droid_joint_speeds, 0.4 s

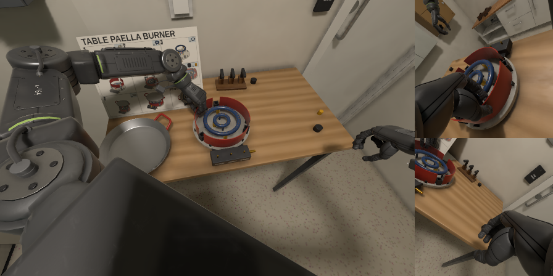R joints 119 69 -123 122 81 -45 23, 479 -224 173, 0 0 -100, 83 55 0, 20, tips 10 22 104, 18 55 105, 3 55 105, -8 34 56, -18 33 50. L joints 83 68 -100 96 122 -57 -77, 469 279 65, 5 0 -100, -2 100 0, 0, tips 13 -32 104, 18 -45 104, 3 -43 103, -8 -34 55, -18 -33 50. Torso joints 668. Base. Head 29 58. Camera 114 34 545, 47 26 -84, 49 -87 0

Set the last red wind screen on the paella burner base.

[0.00, 0.00, 0.00, 0.00, 0.00, 0.00, 0.00, 0.75, 0.000, 0.000, 0.000, 0.000, 0.000, 0.000, 0.000, 0.000, 0.000, 0.000, 0.000, 0.000, 0.000, 0.000, 0.000, 0.00, 0.00, 0.00, 0.00, 0.00, 0.00, 0.00, 0.68, -0.007, 0.059, 0.003, 0.001, -0.037, 0.003, -0.001, -0.040, 0.007, 0.000, 0.000, 0.000, 0.000, 0.000, 0.000, 0.000, 0.000, 0.000, 0.000, 0.00, 0.00]
